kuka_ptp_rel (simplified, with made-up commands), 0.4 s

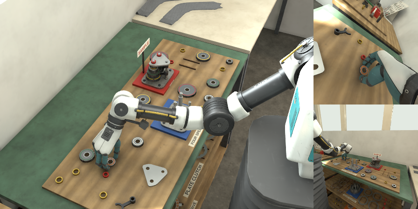R joints 46 -13 56 22 -79 -59, 611 -15 27, 0 0 -100, 41 91 0, 36, tips 15 21 124, 24 73 126, 6 71 125, -10 40 66, -21 39 60. Torso joints 320. Camera 298 712 1074, 14 -70 -70, -98 -21 1

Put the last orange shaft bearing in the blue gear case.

GRIP(15.7)
SET_thumb({thumb_x -0.8, thumb_y -0.8, thumb_z 0.1})
SET_index({index_x 0.0, index_y -3.8, index_z -0.5})
SET_middle({middle_x 0.0, middle_y 0.1, middle_z -0.7})
